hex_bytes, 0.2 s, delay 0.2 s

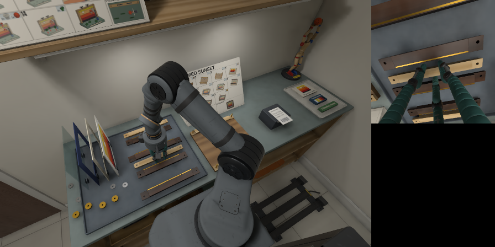R -133 805 448, 0 100 1, -55 0 -83, 38. Base. Head -26 50. Camera 826, 0 77 64, 100 0 0

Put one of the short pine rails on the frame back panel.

8507906988017FE864C89800800800800800
